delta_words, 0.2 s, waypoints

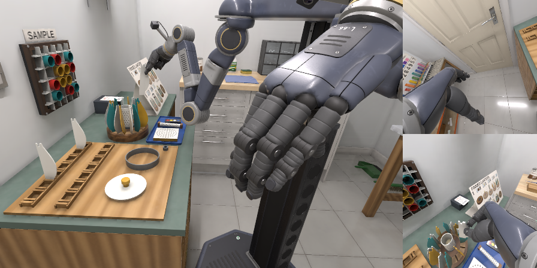R -231 193 990, -56 81 -17, -33 -3 94, 0, tips 15 37 125, 17 50 125, 7 45 63, -10 43 56, -22 41 51. L 94 126 203, 0 100 0, 89 0 46, 96, tips 15 12 123, 21 -106 124, 4 -106 125, -13 -107 122, -28 -104 102. Base. Camera 485, 2 44 90, 100 -5 0

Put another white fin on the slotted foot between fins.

R right 12 down 37 away 20 ccw 2 tipleft 1t501510496i501497498m500500500r500500500l501499500 L right 0 tipaway 0 B500500500
